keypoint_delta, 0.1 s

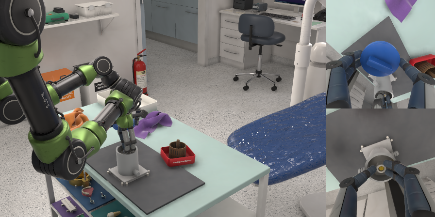R -144 683 1173, 4 100 -4, 43 -5 -90, 16, tips 0 -18 145, 12 14 146, -12 17 146. L -169 665 1340, 0 100 0, 100 0 -2, 78, tips 0 48 145, 12 -47 146, -12 -48 147. Base. Camera 1665, -1 42 91, 100 3 0

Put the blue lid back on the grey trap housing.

R500500500498501504502500496t500500500i500503500m500501501 L500500500485500500515500500t500482499i500515499m500515499 B500500500
